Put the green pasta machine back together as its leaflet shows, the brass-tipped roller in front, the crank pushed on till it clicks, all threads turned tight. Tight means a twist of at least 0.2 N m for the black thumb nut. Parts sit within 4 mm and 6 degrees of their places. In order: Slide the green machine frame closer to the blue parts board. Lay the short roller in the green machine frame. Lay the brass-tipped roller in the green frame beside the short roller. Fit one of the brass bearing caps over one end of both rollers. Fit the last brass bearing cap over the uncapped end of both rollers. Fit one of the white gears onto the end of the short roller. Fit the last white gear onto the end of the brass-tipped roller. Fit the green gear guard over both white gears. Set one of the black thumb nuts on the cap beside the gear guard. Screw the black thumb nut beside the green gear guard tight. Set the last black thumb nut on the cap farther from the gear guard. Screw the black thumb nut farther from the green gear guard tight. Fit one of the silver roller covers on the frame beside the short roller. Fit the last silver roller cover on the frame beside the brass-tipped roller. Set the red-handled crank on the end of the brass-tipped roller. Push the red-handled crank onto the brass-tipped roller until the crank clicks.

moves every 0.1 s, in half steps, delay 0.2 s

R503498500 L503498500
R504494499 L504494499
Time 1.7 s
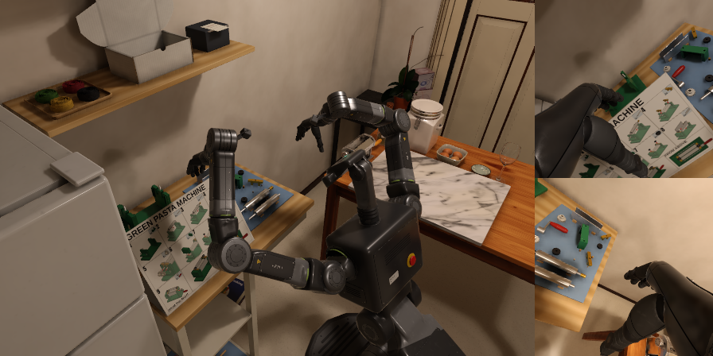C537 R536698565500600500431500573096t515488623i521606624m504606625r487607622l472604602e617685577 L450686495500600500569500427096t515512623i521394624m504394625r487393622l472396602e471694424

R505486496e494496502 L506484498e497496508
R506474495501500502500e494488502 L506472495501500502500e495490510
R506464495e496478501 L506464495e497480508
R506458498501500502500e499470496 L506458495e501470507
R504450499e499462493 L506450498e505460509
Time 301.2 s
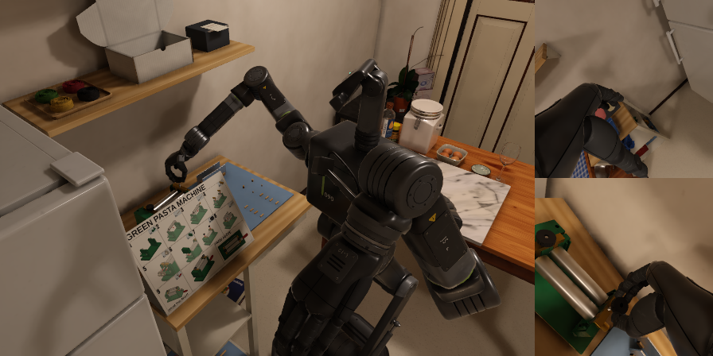C537 R407730554501600502404501530019t515528624i524562625m506563626r490542556l478542551e489644583 L513616325500600500577500564096t515512623i521394624m504394625r487393622l472396602e575631350

R501500497
R501502497
R501504497
R501504497498500501500
R501504497
R501506497
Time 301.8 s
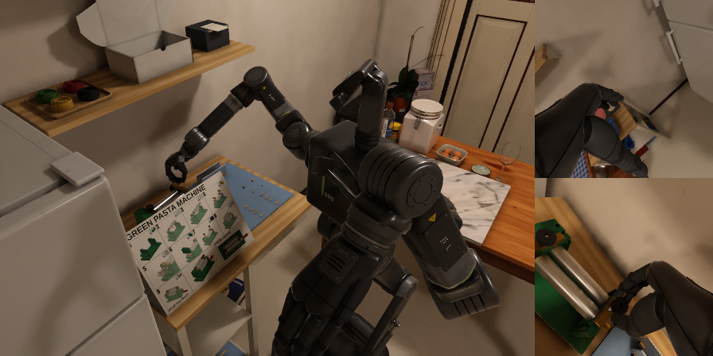C537 R407731554501600502405501530019t515528624i524562625m506563626r490542556l478542551e489644583 L513616325500600500577500564096t515512623i521394624m504394625r487393622l472396602e575631350

R501506497
R502508499
R502508499
R502508499
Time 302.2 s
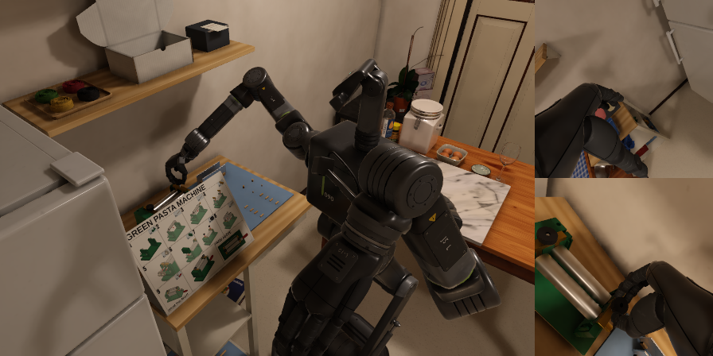C537 R407733553501600501404501530019t515528624i524562625m506563626r490542556l478542551e488645582 L513616325500600500577500564096t515512623i521394624m504394625r487393622l472396602e575631350

R501506497
R501506497
hold
R503500496
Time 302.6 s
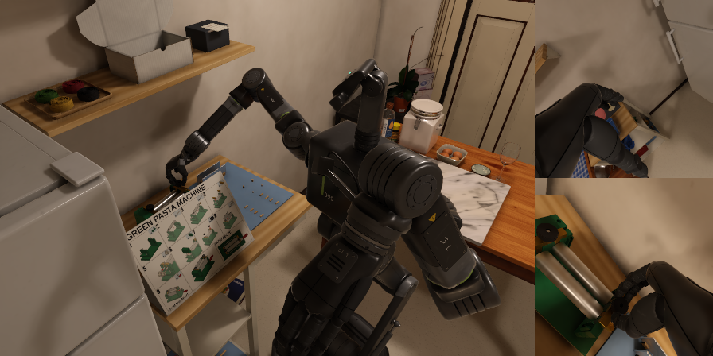C537 R407735553501600501405501530019t515528624i524562625m506563626r490542556l478542551e488646582 L513616325500600500577500564096t515512623i521394624m504394625r487393622l472396602e575631350

R501498497
hold
hold
hold
hold
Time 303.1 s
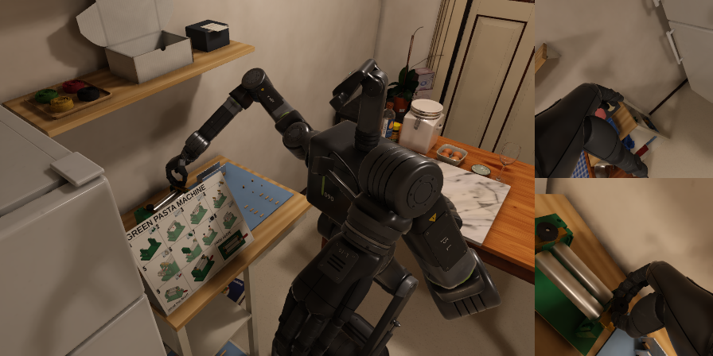C537 R407735554501600501405500530019t515528624i524562625m506563626r490542556l478542551e487646582 L513616325500600500577500564096t515512623i521394624m504394625r487393622l472396602e575631350

hold
Rt500507498i500497499m500497499r500500501l500500501
Rt500497500i502503500m498503500r500499502
R503498496t500495500i503504500m498504500l500499502
Rt498496500i504502500m501505500r500499502
Rt495498500i505498500m504504500r500500502l501499502
R500496500t492501500i505496500m507503500r500500502
Rt494502500i504495500m506501500r500500502
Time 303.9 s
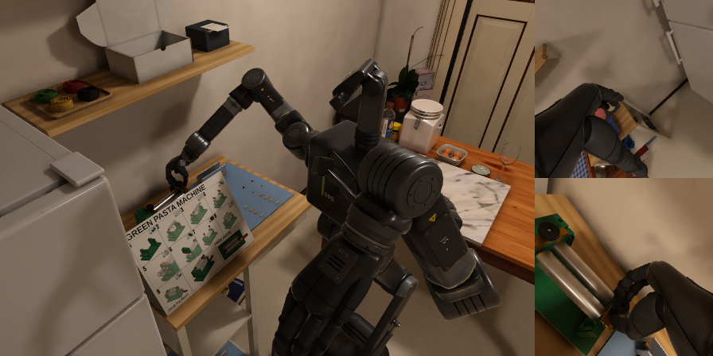C537 R407735553501600501404501530027t514524624i528565625m506568626r490541558l478541553e487646582 L513616325500600500577500564096t515512623i521394624m504394625r487393622l472396602e575631350

Rt498506500i500495500m503498500l500500501
Rt502510499i496493499m500493499r500500501
Rt504514498i494492498m498491498r500500501l500500501
Rt506511498i496495499m498491498
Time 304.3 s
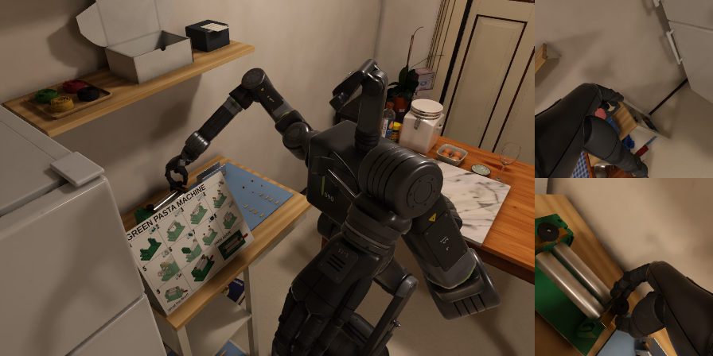C537 R407735553501600501404501530021t508528624i532559625m512568626r490541561l478541554e487646582 L513616325500600500577500564096t515512623i521394624m504394625r487393622l472396602e575631350

Rt507510498i497497499
Ri496497499
Rt508510497i495498498m497492497
Rt508511497i495498498m495492498r500500501
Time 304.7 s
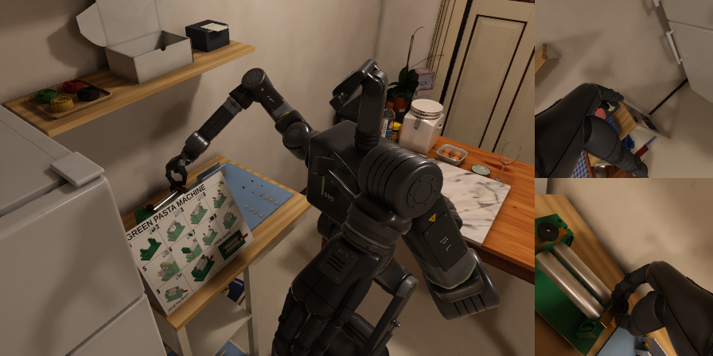C537 R407735553501600501404500530017t510530624i529558626m512565626r490541561l478541555e487646582 L513616325500600500577500564096t515512623i521394624m504394625r487393622l472396602e575631350

Rt508511497i494497498m495491498
Rt507512497i494497499m495491498
Rt506512497m497491498
Ri496495498m498491497
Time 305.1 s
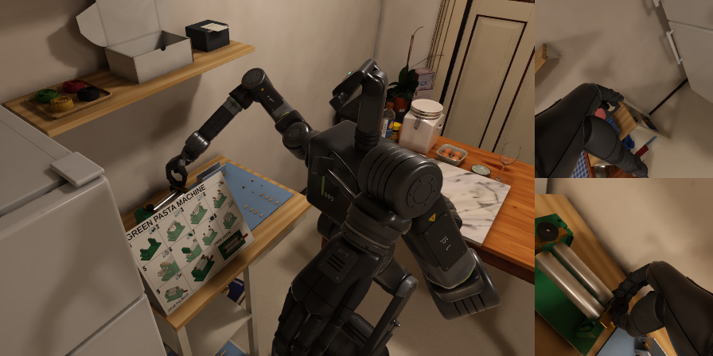C537 R407735553501600501404500530018t516529624i523562626m506563626r490541562l478541555e487646582 L513616325500600500577500564096t515512623i521394624m504394625r487393622l472396602e575631350

Rt503500500i498501500m498498500
Rt503497500i499504500m496501500
Rt502495500i501505500m496502500l500500501
Rt499496500i503503500m499504500
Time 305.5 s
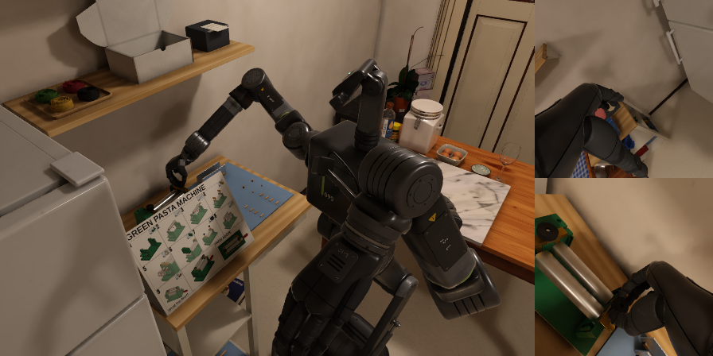C537 R407735554501600501404500530019t520529625i519565626m502561626r490541562l478541555e487646582 L513616325500600500577500564096t515512623i521394624m504394625r487393622l472396602e575631350

Rt493497500i508499500m505506500
Rt488499500i510494500m510506500
Rt487500500i510492500m512505500
Rt492503499i505493499m508501499
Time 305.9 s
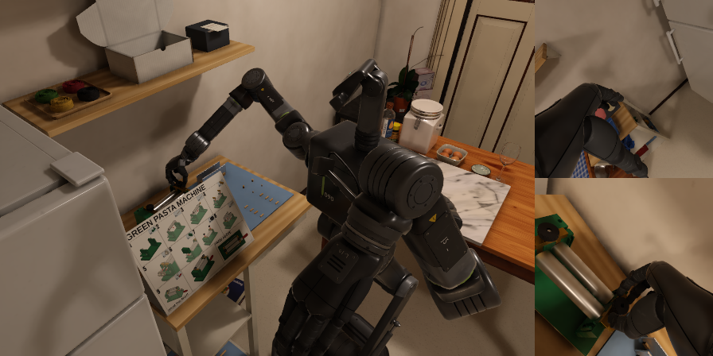C537 R407735553501600501404500530027t517524625i525567626m502566626r490541562l478541556e487646582 L513616325500600500577500564096t515512623i521394624m504394625r487393622l472396602e575631350

Rt498509499i499493499m503495499
Rt503514498i495492498m499491498
Rt504514498i494493499m498491499
Rt507510498i496496499m498492498
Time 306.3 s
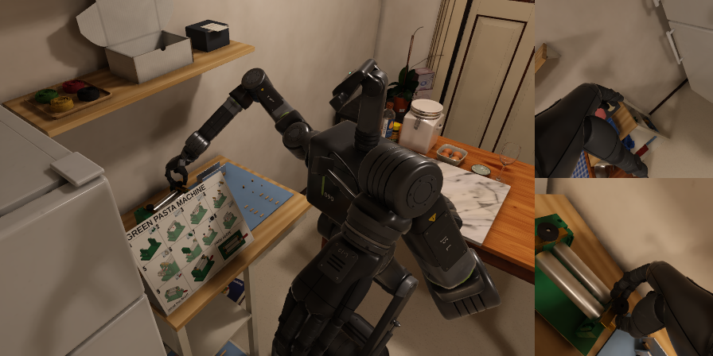C537 R407735553501600501405501530018t508529624i531558625m512566625r490541562l478541556e487646582 L513616325500600500577500564096t515512623i521394624m504394625r487393622l472396602e575631350

Ri496497499
Rt508510497i496497498m497492497
Rt508510497i495498498m496492497
Rt508511497i495498498m495491498
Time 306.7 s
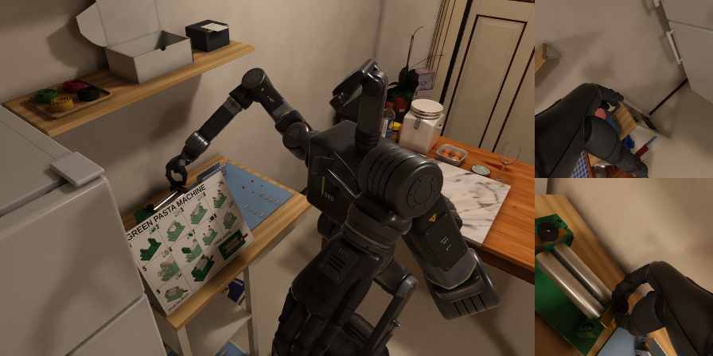C537 R407735553501600501404500530017t510530624i528558626m511565626r490541562l478541556e487646582 L513616325500600500577500564096t515512623i521394624m504394625r487393622l472396602e575631350

Rt508512497i494497498m495491498
Rt507512497i494496499m496491498
Rm497491498
Ri497495498m499491497
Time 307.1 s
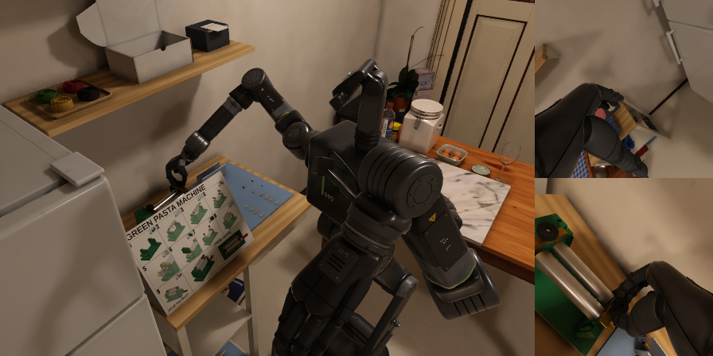C537 R407735553501600501404500530018t516529624i523563625m505563626r490541562l478541556e487646582 L513616325500600500577500564096t515512623i521394624m504394625r487393622l472396602e575631350

Rt503498500i499503500m497500500
Rt503495500i500505500m496502500
Rt501495500i502504500m498504500
Rt495496500i506501500m503505500
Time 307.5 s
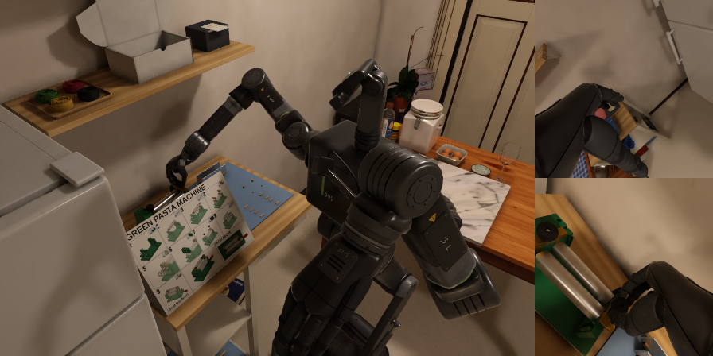C537 R407735553501600501404500530019t521529624i519566626m501561626r490541562l478541556e487646582 L513616325500600500577500564096t515512623i521394624m504394625r487393622l472396602e575631350

Rt489498500i510496500m509506500
Rt486500500i511493500m512506500
R502498499t490502500i507492500m509503500
Rt496507499i501493499m505498499
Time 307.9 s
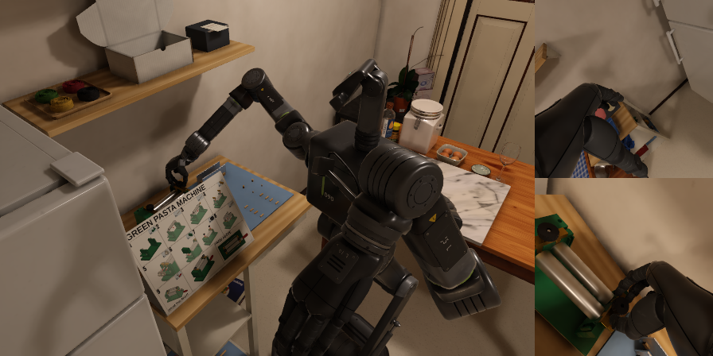C537 R407735553501600501404500530027t514524624i528566626m505567626r490541562l478541556e487646582 L513616325500600500577500564096t515512623i521394624m504394625r487393622l472396602e575631350

Rt502512498i496493498m500493498
Rt505514498i494492498m498491498
Rt507510498i496496499m498492498
Rm498492498
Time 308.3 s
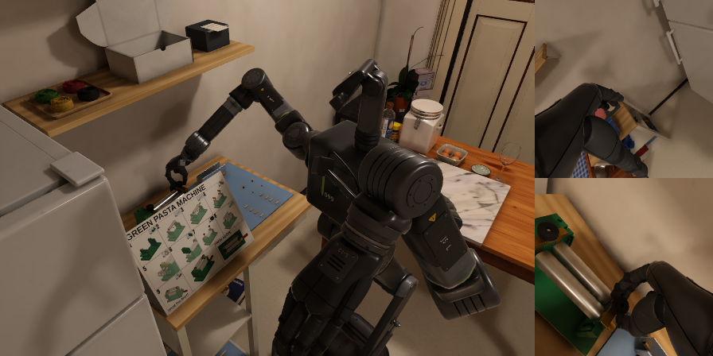C537 R407735553501600501405501530016t508530624i530557625m512566625r490541562l478541556e487646582 L513616325500600500577500564096t515512623i521394624m504394625r487393622l472396602e575631350

Rt507510498i496497499m497492498
Rt508510497i495497498m496492498
Rt508511497i494498498m495491498
Rt508511497i494497498m496491498
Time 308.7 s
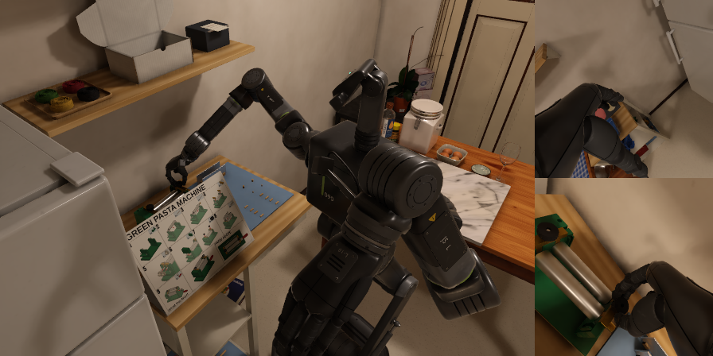C537 R407735553501600501404500530017t510530624i528559626m510565626r490541562l478541556e487646582 L513616325500600500577500564096t515512623i521394624m504394625r487393622l472396602e575631350

Rt507512497i495496499m496490498
Rt506512497i495496499
Ri496495498m498491497
Rt503499500i498502500m498498500
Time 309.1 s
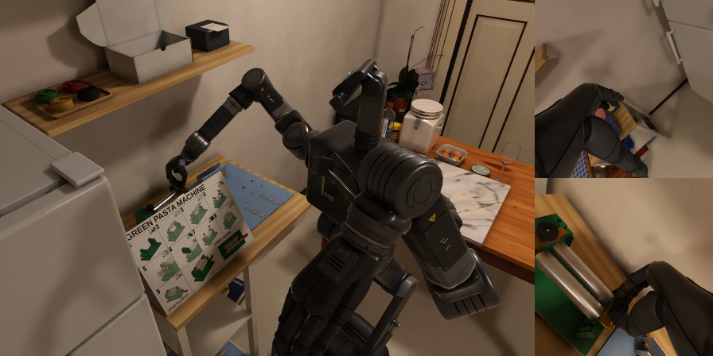C537 R407735554501600501404500530018t518529624i522563626m504562626r490541562l478541556e487646582 L513616325500600500577500564096t515512623i521394624m504394625r487393622l472396602e575631350

Rt502496500i500504500m496501500
Rt502495500i501504500m497502500
Rt498496500i504502500m500504500
Rt491497500i509498500m506506500
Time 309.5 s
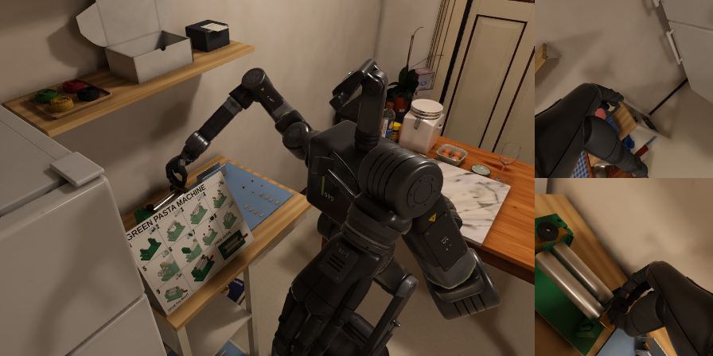C537 R407735553501600501404500530022t522527624i519567626m500562626r490541562l478541556e487646582 L513616325500600500577500564096t515512623i521394624m504394625r487393622l472396602e575631350

Rt487499500i511494500m511506500
Rt487501499i509493499m511505499
Rt494504499i503493499m507500499
Rt500510499i498493499m502495499
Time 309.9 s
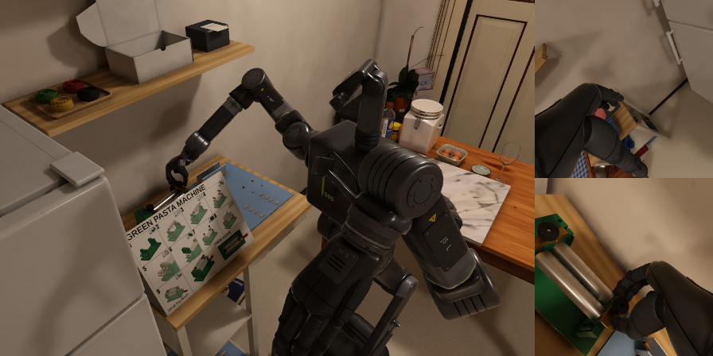C537 R407735553501600501404501530027t511524624i530564626m508568626r490541562l478541556e487646582 L513616325500600500577500564096t515512623i521394624m504394625r487393622l472396602e575631350

Rt504514499i495492499m499491499
Rt507512499i495494499m498491498
Ri496496499
Rt507510498i496497499m497492498
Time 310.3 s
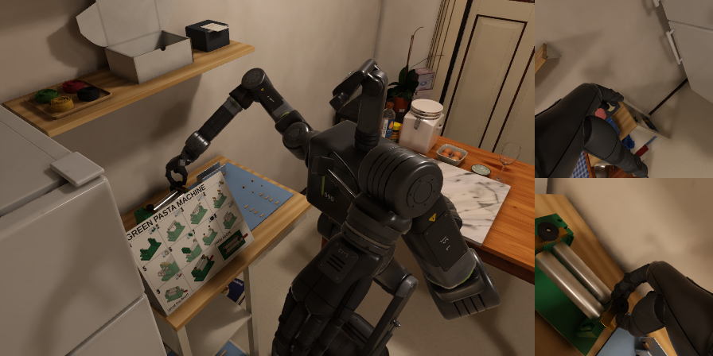C537 R407735553501600501405500530016t508530624i529557625m512566626r490541562l478541556e487646582 L513616325500600500577500564096t515512623i521394624m504394625r487393622l472396602e575631350

Rt507510497i496497498
Rt508510497i495498498m495491498
Rt508511497i495497498m495491497
Rt508511497i494497498m495490497
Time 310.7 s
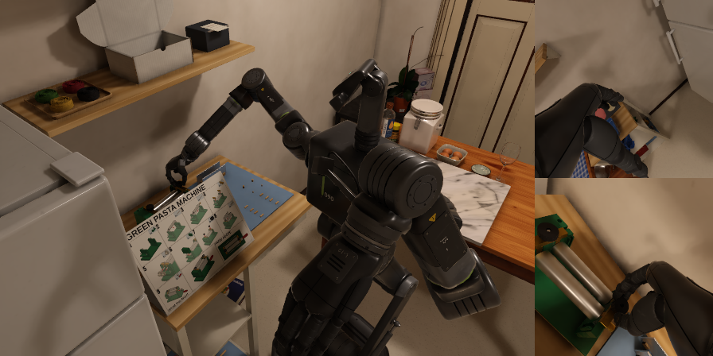C537 R407735553501600501404500530018t511530624i527560626m510565626r490541562l478541556e487646582 L513616325500600500577500564096t515512623i521394624m504394625r487393622l472396602e575631350

Rt506512496i495496498m497490497
Rt505512496i496495498m498490497
Rt502500500i498501500m498497500
Rt502497500i499503500m496500500
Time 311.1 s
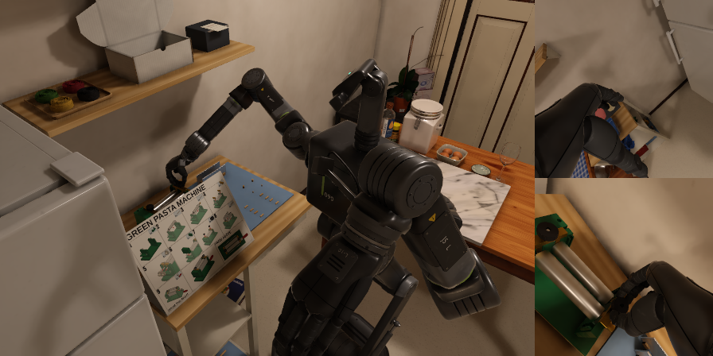C537 R407735554501600501405500530018t519530624i520564626m504562626r490541562l478541556e487646582 L513616325500600500577500564096t515512623i521394624m504394625r487393622l472396602e575631350

Rt502495500i500505500m496502500
Rt500496500i503503500m498503500
Rt494496500i507500500m504505500
Rt488498500i510495500m509506500
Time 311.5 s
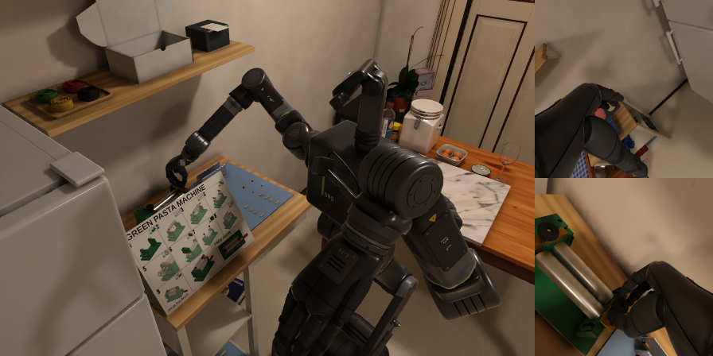C537 R407735553501600501404500530024t522526624i519568626m499562626r490541562l478541556e487646582 L513616325500600500577500564096t515512623i521394624m504394625r487393622l472396602e575631350

Rt486500500i510492500m512505500
Rt491503500i506493500m509502500
Rt498508499i500493499m504497499
Rt503513498i495493498m500492498
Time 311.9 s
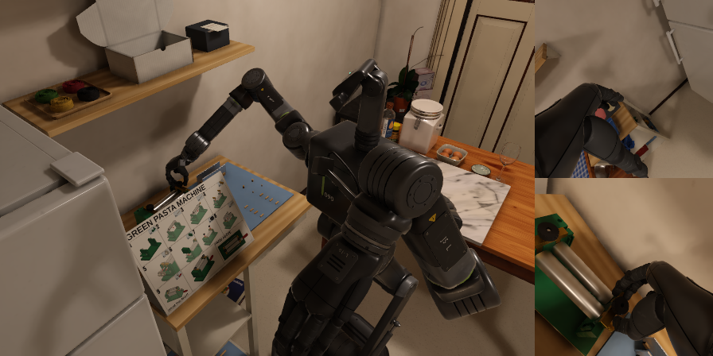C537 R407735553501600501404501530026t509524624i531563626m510569626r490541562l478541556e487646582 L513616325500600500577500564096t515512623i521394624m504394625r487393622l472396602e575631350

Rt504514498i494492498m498491498
Rt506510498i496496499m498491498
Rt507510498i497497499
Rt508510498i496497499m497492498
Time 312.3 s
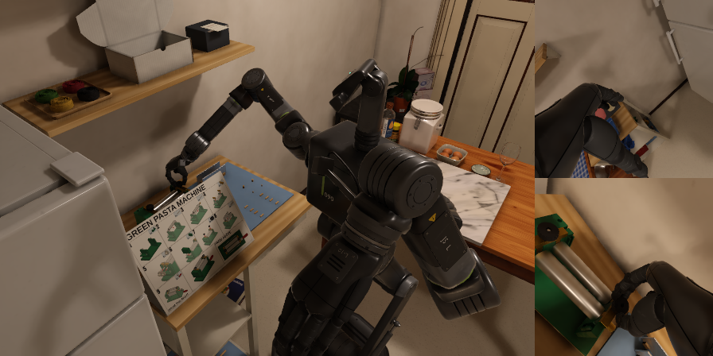C537 R407735553501600501404500530016t508530624i529557625m512566626r490541562l478541556e487646582 L513616325500600500577500564096t515512623i521394624m504394625r487393622l472396602e575631350

Rt508510497i496498498m495491497
Rt508511497i495498498m495491497
Rt507511497i495497498m495490497
Rt507512497i494496499m496490498
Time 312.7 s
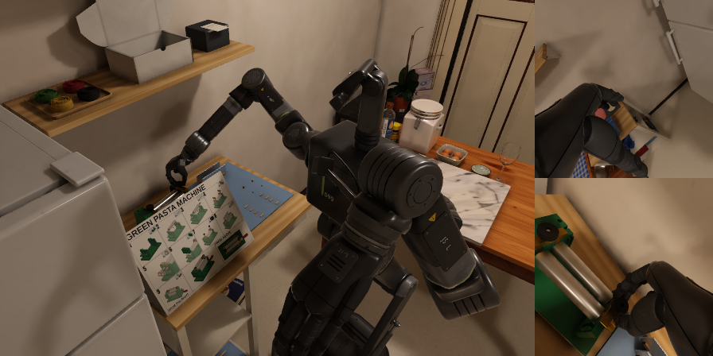C537 R407735553501600501404500530018t513529624i526560625m509565626r490541562l478541556e487646582 L513616325500600500577500564096t515512623i521394624m504394625r487393622l472396602e575631350

Ri495496499m497490498
hold
Rt502499500i499502500m497499500
Rt502495500i500505500m496502500
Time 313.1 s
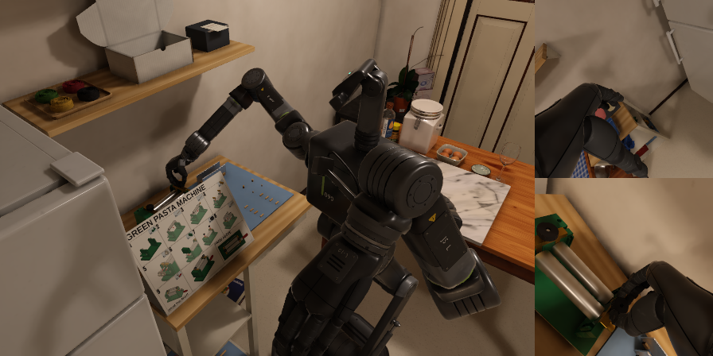C537 R407735553501600501404500530018t520530624i520564626m503561626r490541562l478541556e487646582 L513616325500600500577500564096t515512623i521394624m504394625r487393622l472396602e575631350

Ri501504499m497502499
Rt497496500i505501500m501504499
Rt491497500i509497500m507506500
Rt487499500i511494500m511506500
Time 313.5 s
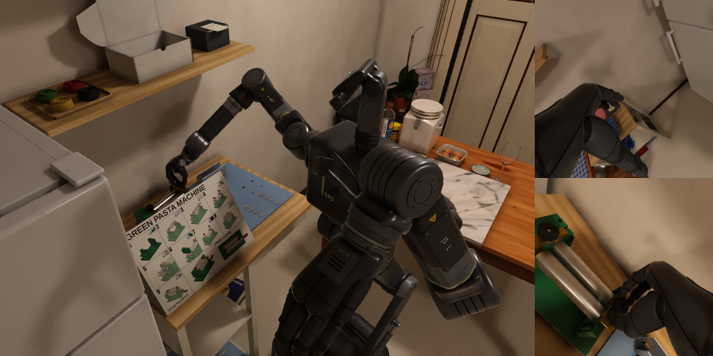C537 R407735553501600501404500530025t522526624i520568625m500563626r490541562l478541556e487646582 L513616325500600500577500564096t515512623i521394624m504394625r487393622l472396602e575631350

Rt489502500i508493500m510503500
Rt494506499i503493499m506499499
Rt500511499i497493499m501494499
Rt504514498i494492499m499491499
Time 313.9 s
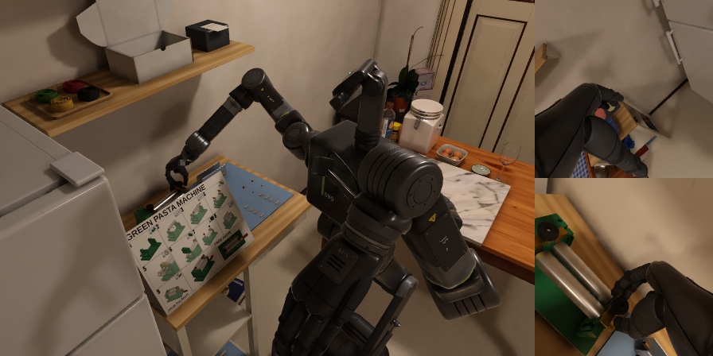C537 R407735553501600501405501530025t508525624i532562626m511569626r490541562l478541556e487646582 L513616325500600500577500564096t515512623i521394624m504394625r487393622l472396602e575631350

Rt507511498i495495499m498491498
hold
Rt507510497i497497498m497492497
Rt507510497i496498498m496491497
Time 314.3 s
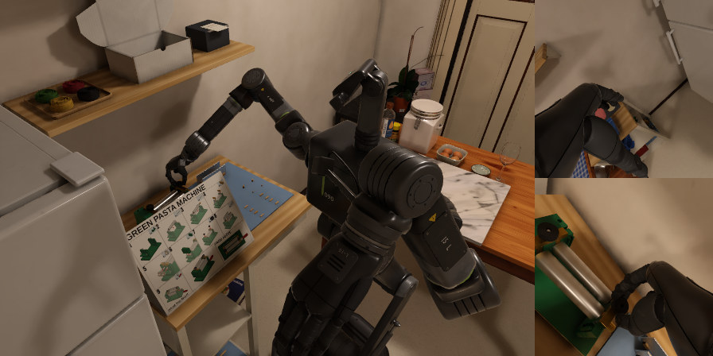C537 R407735553501600501404500530016t509530624i528557626m512566626r490541562l478541556e487646582 L513616325500600500577500564096t515512623i521394624m504394625r487393622l472396602e575631350

Rt508510497i495498498m495491497
Rt508511497i494498498m495491497
Rt507512497i494497499m496490498
Rt506512497i495496499m497490498
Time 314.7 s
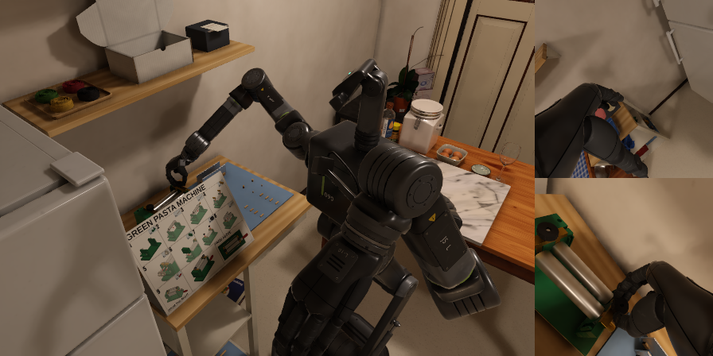C537 R407735553501600501404500530018t514529624i525561625m508565626r490541562l478541556e487646582 L513616325500600500577500564096t515512623i521394624m504394625r487393622l472396602e575631350

Rt505512497i496495499m498490498
Rt503500500i498501500m497498500
Rt502497500i500504500m496501500
Rt502495500i501505500m496502500
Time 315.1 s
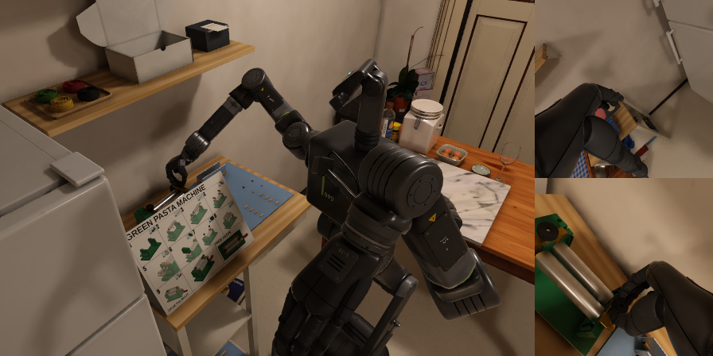C537 R407735554501600501404500530017t520530624i519564626m503561626r490541562l478541556e487646582 L513616325500600500577500564096t515512623i521394624m504394625r487393622l472396602e575631350

Rt499496499i504503499m499503499
Rt493496500i508499500m505505500
Rt487499500i510494500m510506500
Rt487500500i509492500m512505500
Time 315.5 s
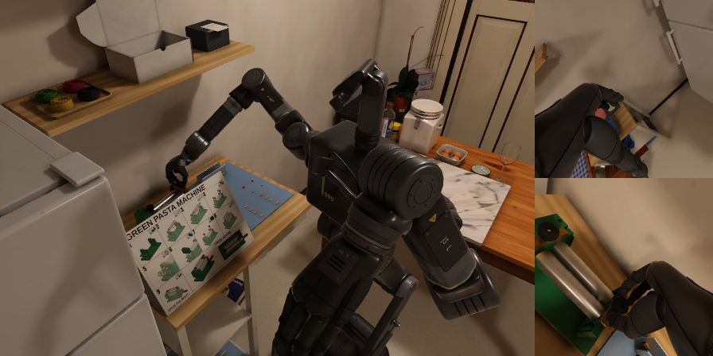C537 R407735553501600501404500530026t521525624i522568625m500563626r490541562l478541556e487646582 L513616325500600500577500564096t515512623i521394624m504394625r487393622l472396602e575631350

Rt492504500i505493499m508501499
Rt499509499i499493499m503496499
Rt503514499i495492499m499492499
Rt504513498i494493499m498491499
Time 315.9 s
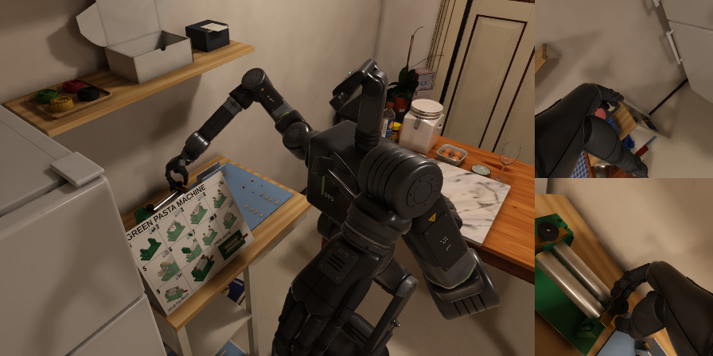C537 R407735553501600501405501530023t507526624i532560625m512568625r490541562l478541556e487646582 L513616325500600500577500564096t515512623i521394624m504394625r487393622l472396602e575631350

Rt506510498i496496499m498492498
Rt507510498i497497499
Rt508510497i496498498m497491497
Rt508510497i495498498m495491497
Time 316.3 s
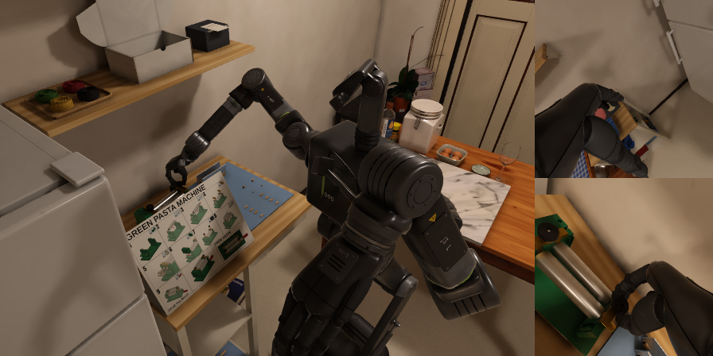C537 R407735553501600501404500530016t509530624i528557626m512566626r490541562l478541556e487646582 L513616325500600500577500564096t515512623i521394624m504394625r487393622l472396602e575631350

Rt508511497i495498498m494491497
Rt508511497i495497499m495490498
Rt507512497i495496499m496490498
Ri495496498
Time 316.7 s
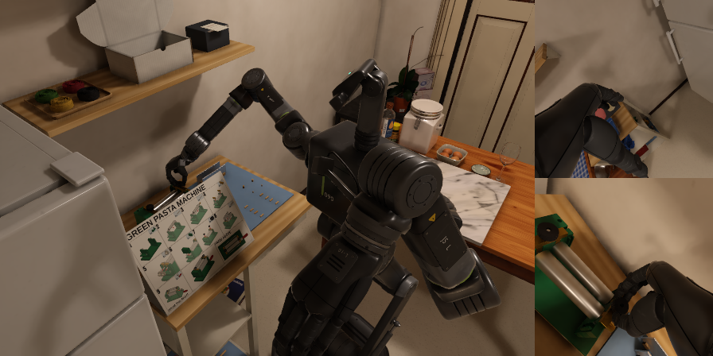C537 R407735553501600501404500530018t515529624i524562625m507564626r490541562l478541556e487646582 L513616325500600500577500564096t515512623i521394624m504394625r487393622l472396602e575631350

Rm499491497
Rt502498500i499503500m497500500
Rt502495500i501505500m496502500
Rt500495500i502504500m497503500
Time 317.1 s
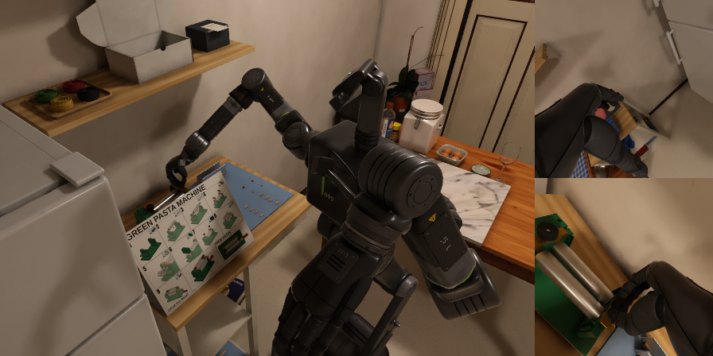C537 R407735553501600501404500530017t521530624i519564625m502560626r490541562l478541556e487646582 L513616325500600500577500564096t515512623i521394624m504394625r487393622l472396602e575631350

Rt495496500i506501500m502505499
Rt490498500i510496500m508506500
Rt487500500i511493500m512506500
Rt490502500i507492500m510503500
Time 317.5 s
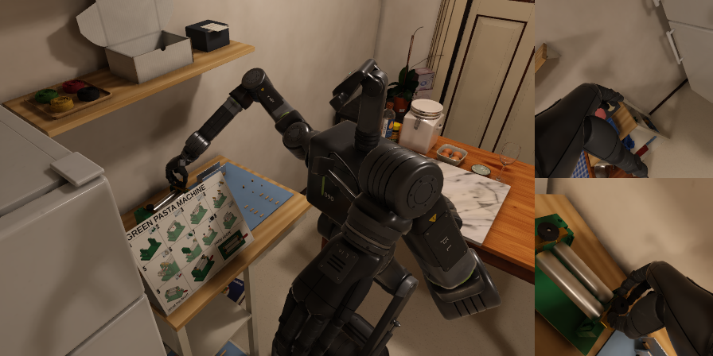C537 R407735553501600501404500530027t519525625i523568626m501565626r490541562l478541556e487646582 L513616325500600500577500564096t515512623i521394624m504394625r487393622l472396602e575631350

Rt496506499i501493499m505498499
Rt502512498i496493498m501493498
Rt504514497i494492498m498491498
Rt506510498i496496499m498491498
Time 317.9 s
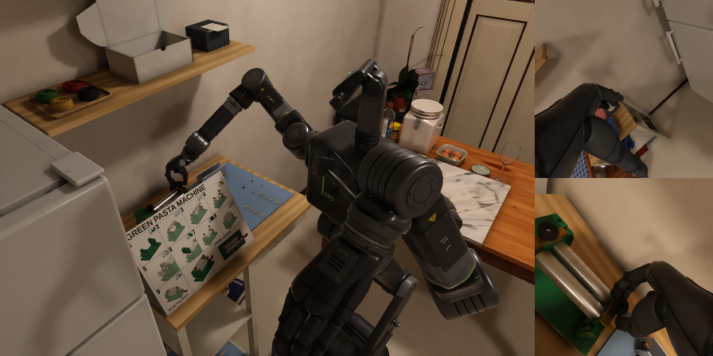C537 R407735553501600501405501530020t508528624i531559625m512568625r490541562l478541556e487646582 L513616325500600500577500564096t515512623i521394624m504394625r487393622l472396602e575631350

Rt506510498
R502498499t507510498i496498499m497492498
Rt508510498i496498499m496492498
Rt508511497i495498499m495491498
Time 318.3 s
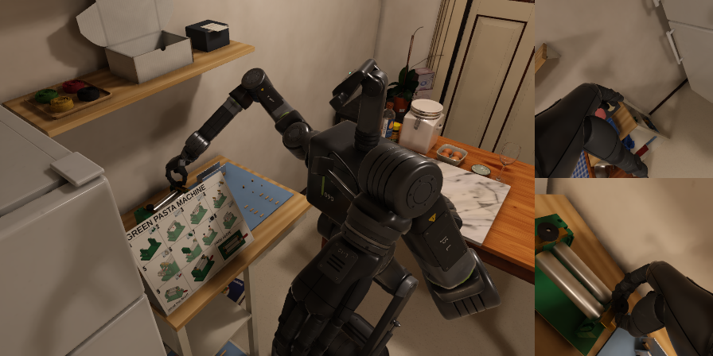C537 R407735553501600501404500530016t510530624i528557625m512565626r490541562l478541556e487646582 L513616325500600500577500564096t515512623i521394624m504394625r487393622l472396602e575631350

Rt508511497i495498499m495491498
Ri494497498m495490497
Rt506512497i495496498
Ri496495498m498491497
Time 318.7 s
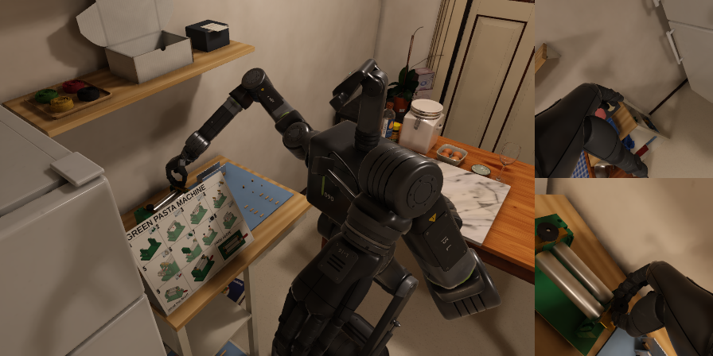C537 R407735553501600501404500530018t516529624i523562626m506563626r490541562l478541556e487646582 L513616325500600500577500564096t515512623i521394624m504394625r487393622l472396602e575631350

Rt503499500i498502500m497498500
Rt502496500i500505500m496501500
Rt502495500i501505500m497503500
Rt497496500i505502500m501504500
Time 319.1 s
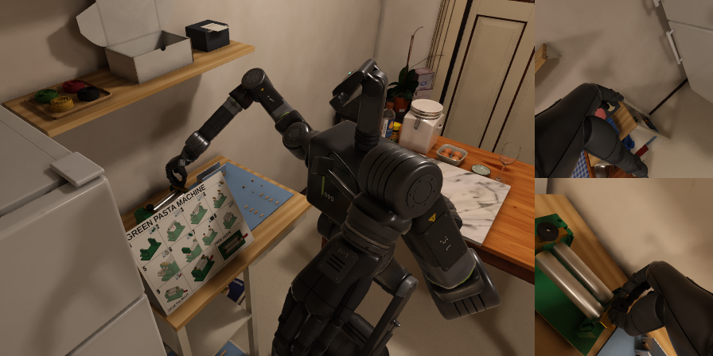C537 R407735553501600501404500530019t521529625i519565626m501561626r490541562l478541556e487646582 L513616325500600500577500564096t515512623i521394624m504394625r487393622l472396602e575631350

Rt492497500i509498500m506506500
Rt487499500i511494500m511506500
Rt488501500i509492500m511505500
Rt493505499i503493499m507500499
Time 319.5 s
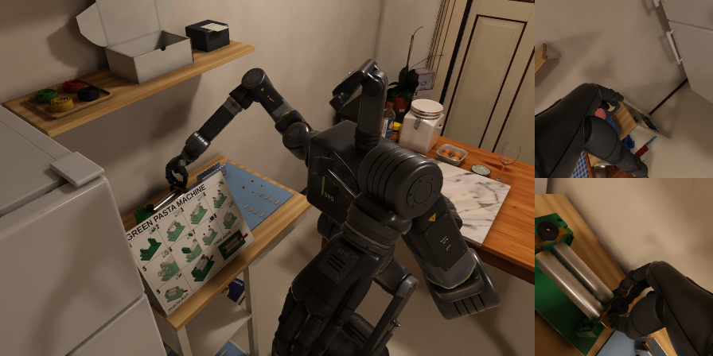C537 R407735553501600501405501530027t516524625i526567626m504566626r490541562l478541556e487646582 L513616325500600500577500564096t515512623i521394624m504394625r487393622l472396602e575631350

Rt500510499i498493499m502495499
Rt504514498i494492499m499491499
Rt507511498m498491498
Ri496496499
